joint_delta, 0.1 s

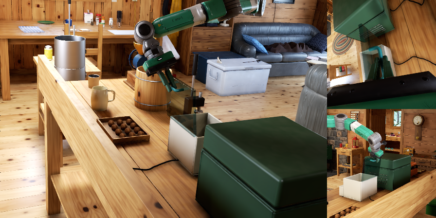R joints 78 94 117 58 101 96 -98, -8 -630 322, 63 -3 -77, -48 -80 -36, 10. Torso joints 405. Base. Camera 709 -1831 751, -49 80 -34, 83 55 8

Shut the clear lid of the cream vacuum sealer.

R501499499497499501501497 B500500500
